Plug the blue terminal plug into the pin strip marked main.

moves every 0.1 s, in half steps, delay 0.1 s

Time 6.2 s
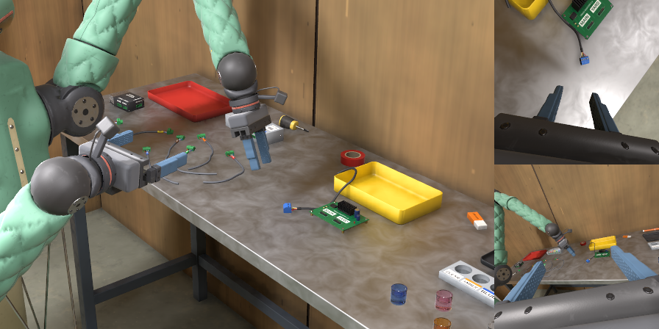C525 R460643571557507582581510442110e341729519 L506702673526594479458491410045e445571774

L522516478511468487500e560508433
L522514474507468484500e559510431
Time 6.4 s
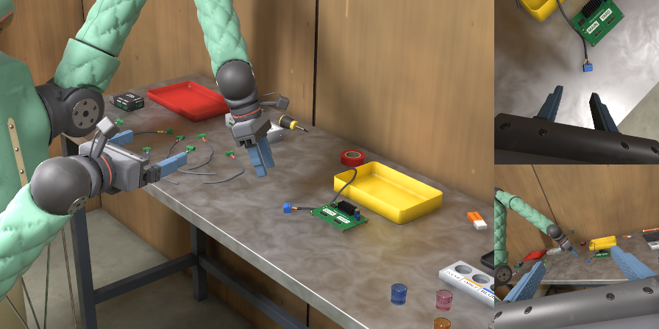C525 R460643571557507582581510442110e341729519 L509704670532594487469497405045e450571768

L521512469503468482500e558514432
L519510468501470481500e555516436
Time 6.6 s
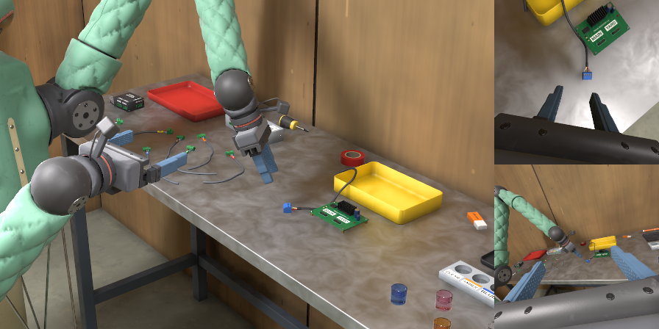C525 R460643571557507582581510442110e341729519 L512706667539592494481501402045e455572762

L518508471496474481500e550518443
L512504477495482484500e542516457
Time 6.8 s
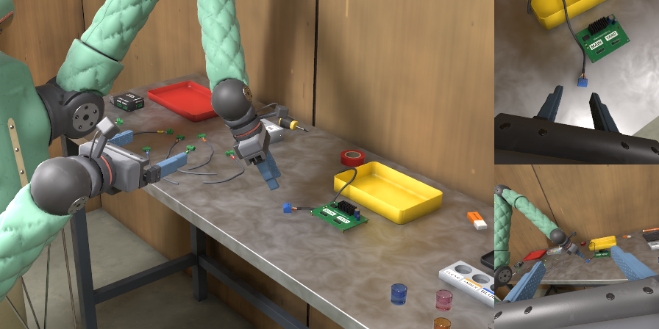C525 R460643571557507582581510442110e341729519 L514708664546589498492502400045e460573757

L506502483497488490500e536518470
L501498490497492495500e526514478
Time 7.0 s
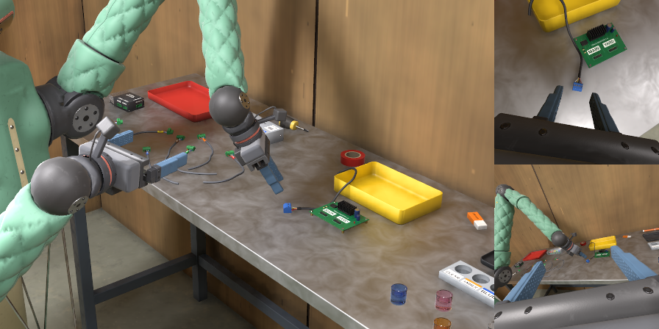C525 R460643571557507582581510442110e341729519 L516708661550586500498501400045e464575753

hold
hold
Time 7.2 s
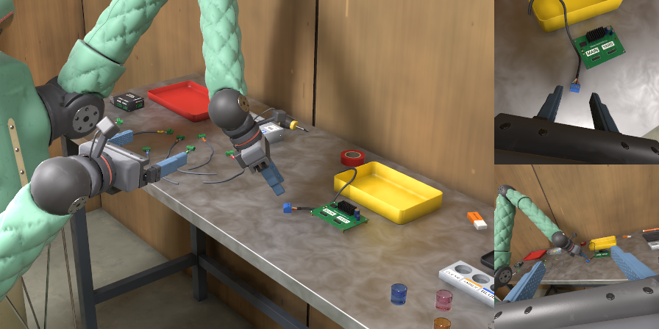C525 R460643571557507582581510442110e341729519 L516709660551586500501500400045e465576752

hold
hold
hold
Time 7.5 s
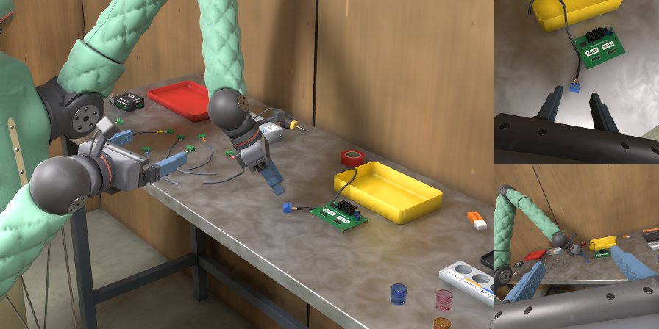C525 R460643571557507582581510442110e341729519 L516709660551586500501500400045e466576752

hold
L497494502
hold
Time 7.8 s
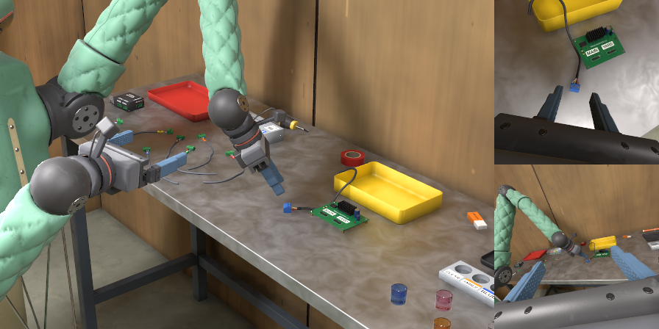C525 R460643571557507582581510442110e341729519 L516709660551586500501500400045e466576752

L497494502
hold
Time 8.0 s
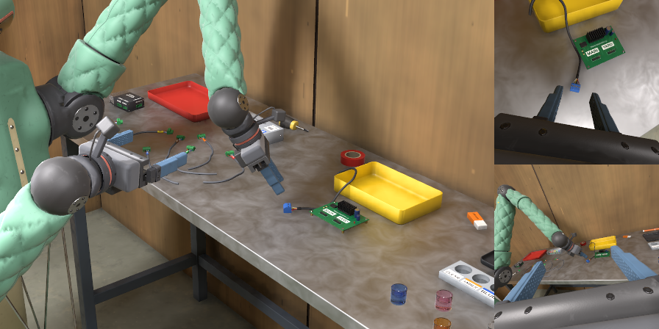C525 R460643571557507582581510442110e341729519 L516708661551586500501500400045e465576753

hold
L500508500e528518488
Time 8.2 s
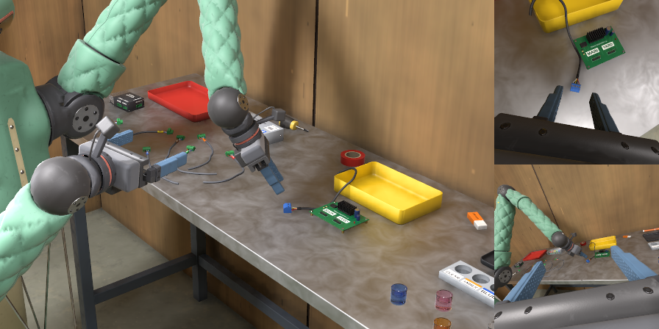C525 R460643571557507582581510442110e341729519 L516708661551586500501500400045e465576753

L505520501e544532495
L513534502502502499500e561550502
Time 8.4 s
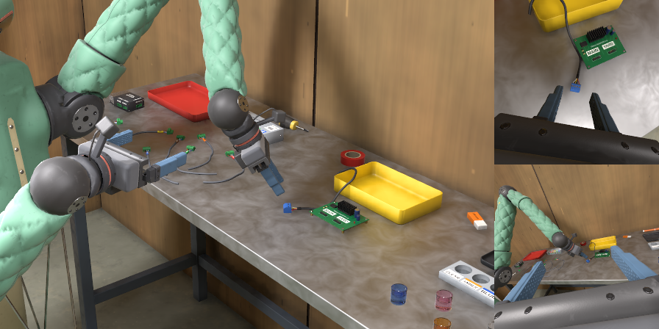C525 R460643571557507582581510442110e341729519 L516710661551586500501500400045e467577753

L516542500e573566506
L516540500e572570512
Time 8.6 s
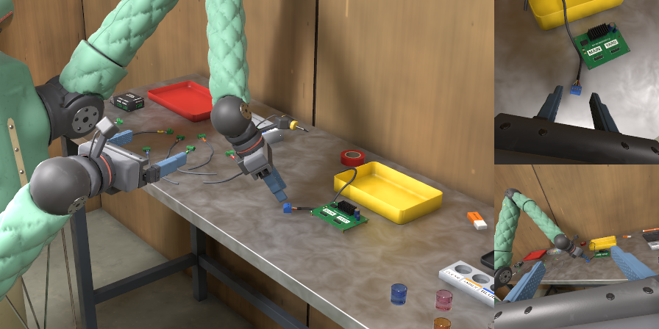C525 R460643571557507582581510442110e341729519 L518714661552586500500501400045e472582755

L512534500e566568515
L505520501e547552510
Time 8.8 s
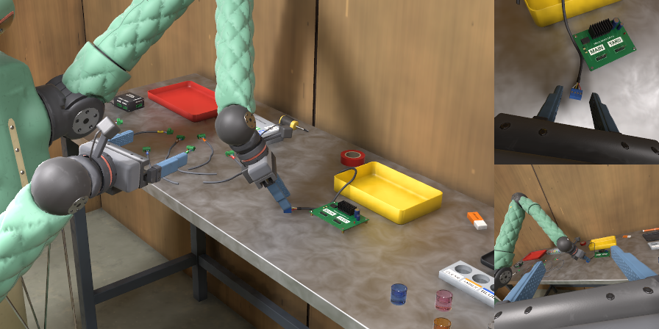C525 R460643571557507582581510442110e341729519 L520719661552586500500501400045e479589757

L501508502e533538504
Le521522497
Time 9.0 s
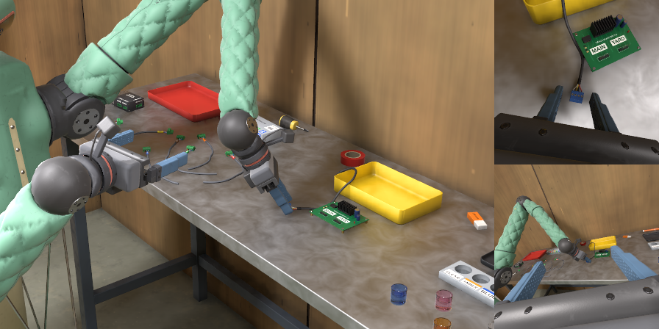C525 R460643571557507582581510442110e341729519 L521721661552586500500501400045e484595760

hold
L499496498
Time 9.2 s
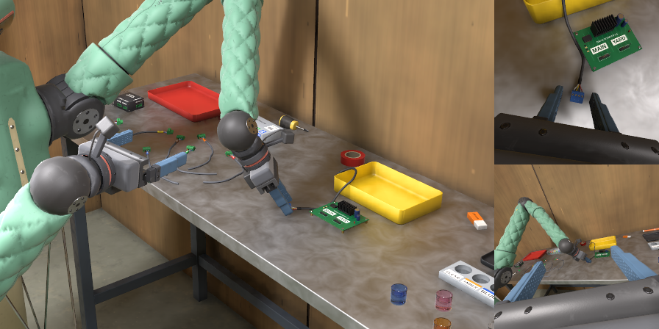C525 R460643571557507582581510442110e341729519 L521721661552586500500501400045e485597761

hold
hold
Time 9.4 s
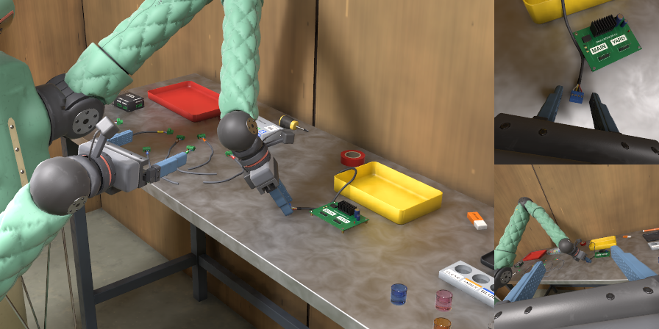C525 R460643571557507582581510442110e341729519 L521721661552586500500501400045e486597761

hold
L497496502500500500460
L497496502500500500460
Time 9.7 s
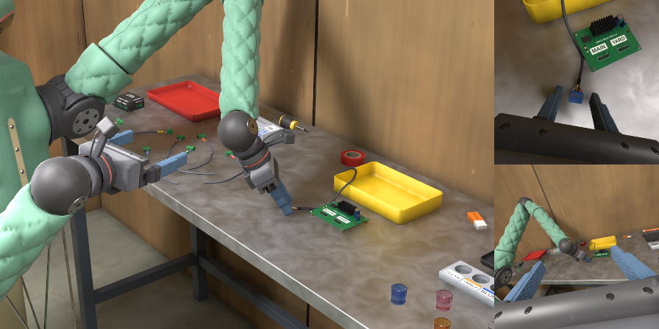C525 R460643571557507582581510442110e341729519 L521721661552586500500501400045e485597761

L497496499500500500460
L497496499500500500465
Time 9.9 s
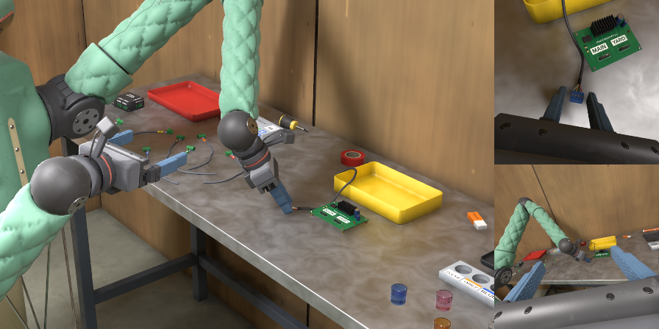C525 R460643571557507582581510442110e341729519 L521721661552586500500501400025e485597762

hold
hold
L498492501
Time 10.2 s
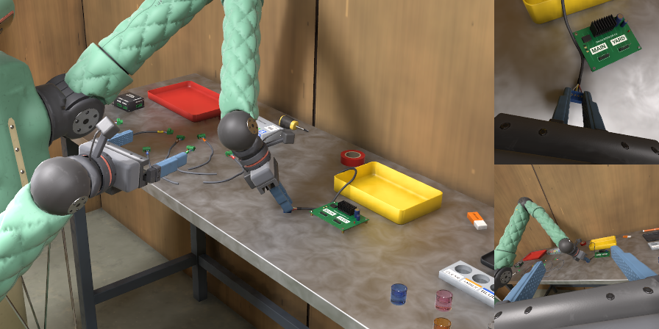C525 R460643571557507582581510442110e341729519 L521721661551586500500501400019e485597761

L498486501e511516503
L497474499499502498500e515530521
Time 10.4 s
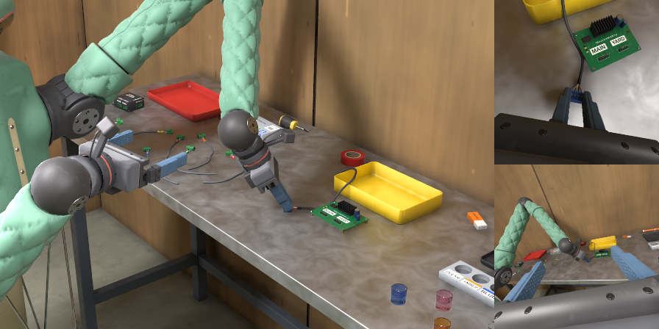C525 R460643571557507582581510442110e341729519 L521721661552586500500501400019e485597762

L497462499500506500500e510526529
L499452498500514500500
